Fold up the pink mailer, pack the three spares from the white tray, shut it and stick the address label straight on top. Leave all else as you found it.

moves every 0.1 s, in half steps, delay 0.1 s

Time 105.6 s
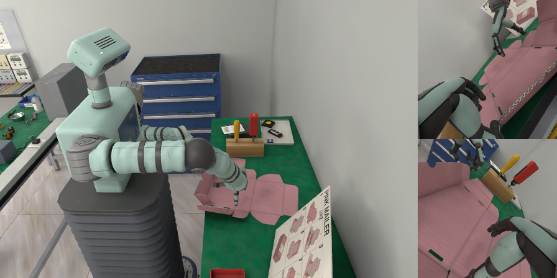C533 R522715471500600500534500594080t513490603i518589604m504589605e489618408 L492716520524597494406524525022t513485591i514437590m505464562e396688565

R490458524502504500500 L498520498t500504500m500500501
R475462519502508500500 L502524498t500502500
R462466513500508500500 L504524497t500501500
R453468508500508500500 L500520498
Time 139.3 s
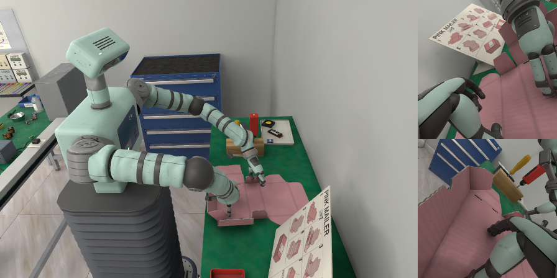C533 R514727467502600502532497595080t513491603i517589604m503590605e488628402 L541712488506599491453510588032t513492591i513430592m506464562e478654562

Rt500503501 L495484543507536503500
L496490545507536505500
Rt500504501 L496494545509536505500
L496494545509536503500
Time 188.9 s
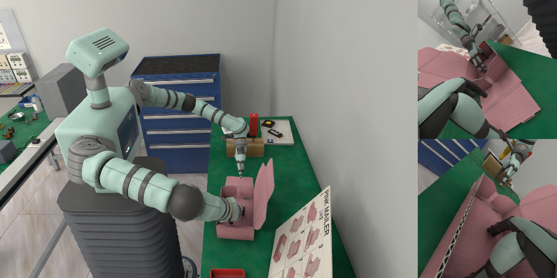C533 R516727445502600502545497589080t513491602i518588605m503590605e482632379 L525718510500599488496512599045t513501603i513423602m505464563e467659574

L504518499t501486498i501513498m500500498
Rm498503502 L504518499t500500497i500501496m501500500
L504516497t500497498i501503498m501500500
L502516498t500488496i501511497m500500498
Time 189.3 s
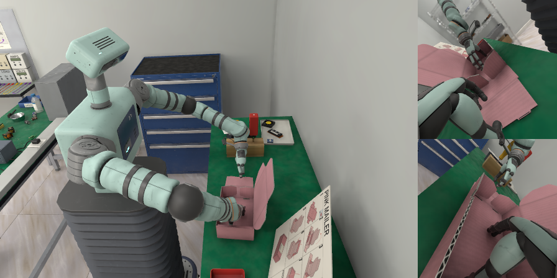C533 R516727445502600502545497589080t513491602i518588605m503590605e482632379 L526723510500599488496512599025t513487596i513435595m505464562e467661571

L502518500t499503497i499497498m500499500e503504493
Rt501502500 L504518499t500497498i500502497
Rm497503500 L504518499t500509498i499491498
Rt500502500 L504518499t500505499m500500501
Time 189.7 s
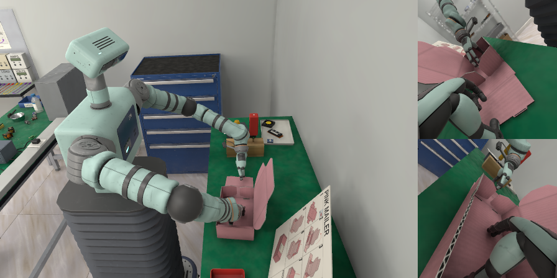C533 R516727445502600503545497589080t514492602i518588605m504589606e481632379 L526727509500599488496512599023t513485592i513436591m505463562e467663569

L504518499
L501512496i500498501
L501504494
L501500492
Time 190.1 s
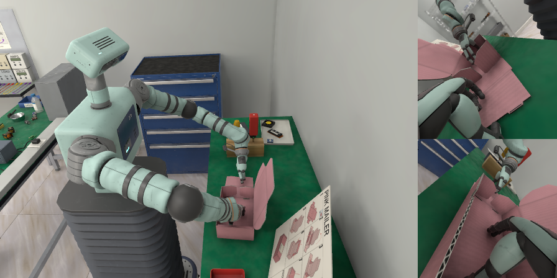C533 R516727445502600502545497589080t513491602i518588605m503590605e481632379 L526730509500599488496512599031t513491591i513430591m505463562e468665567

L500502490
L500502490
L500500490
L500498490
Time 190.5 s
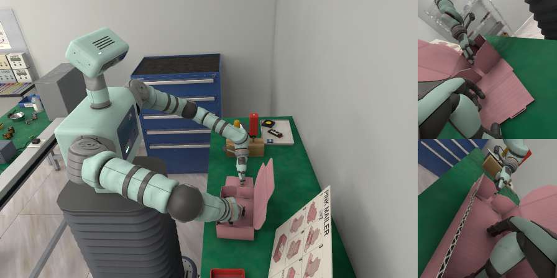C533 R516727445502600502545497589080t513491602i518588605m503589605e481632379 L526730507501599488496512599033t512492591i513430592m505463562e468665567

L501494492
Rm498504500 L501490494
L501488494t501497499
Rm498505500 L501486492
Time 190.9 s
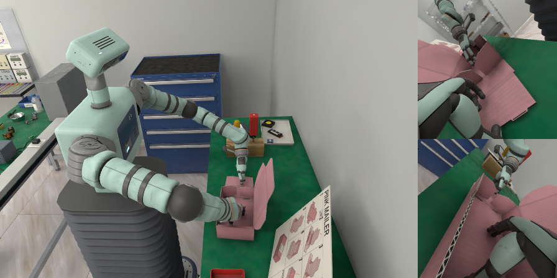C533 R516727445502600502546497589080t513491602i518588605m503589605e481632379 L526729507501599488496512599034t512493592i513430592m505463562e468664567

L501484492t501496499
L500482490
L500480486
L499476484t502495498
